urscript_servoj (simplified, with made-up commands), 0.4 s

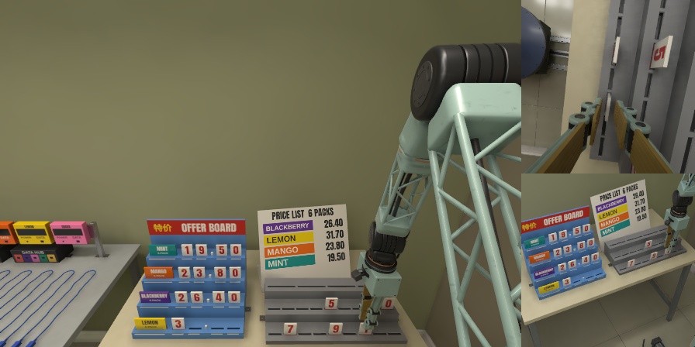R joints 15 43 118 3 19 -108, 680 -163 93, 0 2 -100, 100 0 0, 24. Torso joints 167. Base. Camera 73 210 858, 94 0 -34, 0 -100 0
servoj([0.2535, 0.7482, 2.0594, 0.0518, 0.3380, -1.8778])
rq_move(220)
set_torso([0.167])
set_base([0.000, 0.000, 0.0000])

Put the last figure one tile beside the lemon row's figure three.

servoj([0.2500, 0.7814, 2.0598, 0.0014, 0.2994, -1.8269])
